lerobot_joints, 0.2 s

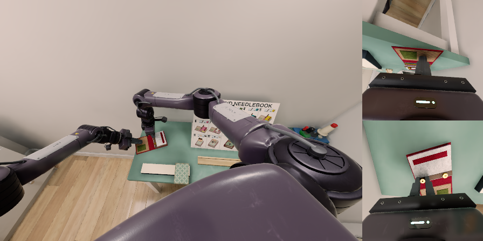R joints 71 12 -88 55 -78 -15 61, 554 -74 833, 0 -1 -100, -94 34 0, 13. L joints 73 20 -111 56 -34 37 38, 554 15 818, -11 -67 -73, 99 -16 0, 0. Torso joints 778. Base. Head -29 52. Camera 122 -36 1482, 54 -30 -79, -48 -88 0
{"right_j1.pos": 70.7, "right_j2.pos": 11.9, "right_j3.pos": -87.7, "right_j4.pos": 55.2, "right_j5.pos": -77.7, "right_j6.pos": -14.7, "right_j7.pos": 61.2, "right_grip.pos": 12, "left_j1.pos": 73.1, "left_j2.pos": 20.3, "left_j3.pos": -111.0, "left_j4.pos": 56.4, "left_j5.pos": -33.8, "left_j6.pos": 36.6, "left_j7.pos": 38.4, "left_grip.pos": 0, "t1.pos": 777.9, "forward.pos": 0.0, "left.pos": 0.0, "turn_left.pos": 0.0, "pan.pos": -28.5, "tilt.pos": 51.6}

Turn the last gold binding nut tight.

{"right_j1.pos": 70.3, "right_j2.pos": 12.0, "right_j3.pos": -86.7, "right_j4.pos": 55.2, "right_j5.pos": -77.6, "right_j6.pos": -15.2, "right_j7.pos": 88.7, "right_grip.pos": 0, "left_j1.pos": 72.9, "left_j2.pos": 20.0, "left_j3.pos": -111.2, "left_j4.pos": 55.9, "left_j5.pos": -33.8, "left_j6.pos": 36.5, "left_j7.pos": 38.4, "left_grip.pos": 1, "t1.pos": 777.9, "forward.pos": 0.0, "left.pos": 0.1, "turn_left.pos": 0.0, "pan.pos": -28.4, "tilt.pos": 51.6}
